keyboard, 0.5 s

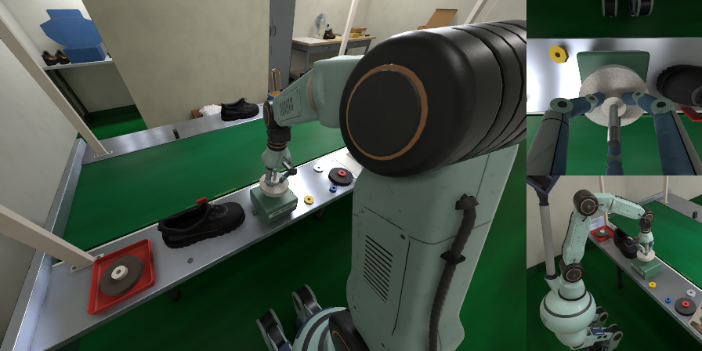R 40 462 443, -1 100 0, -100 -1 2, 29, tips 0 -23 145, 19 10 146, -19 12 146. Base. Camera 618, 0 70 71, 100 0 0

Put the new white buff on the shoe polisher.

> d1 f29 x15 index 0 1 0 middle 0 -1 1
